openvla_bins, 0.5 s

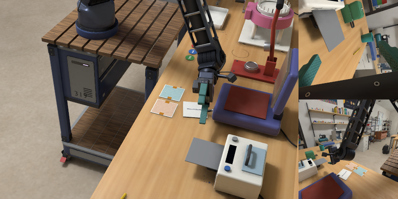R 173 38 1246, -22 83 -52, -15 -55 -82, 110. Camera 944, 4 -77 -63

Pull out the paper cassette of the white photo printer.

146 138 127 124 115 128 255
